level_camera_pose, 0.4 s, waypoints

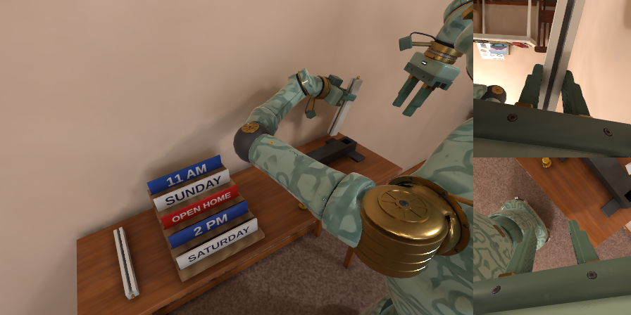R 406 322 583, -32 95 0, 3 1 100, 43. L 346 374 783, 85 39 36, -33 -14 93, 25. Base. Camera 638, -5 61 79, 100 8 0
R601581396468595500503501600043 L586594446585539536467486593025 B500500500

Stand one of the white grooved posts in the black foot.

L595599455585525547452498587000
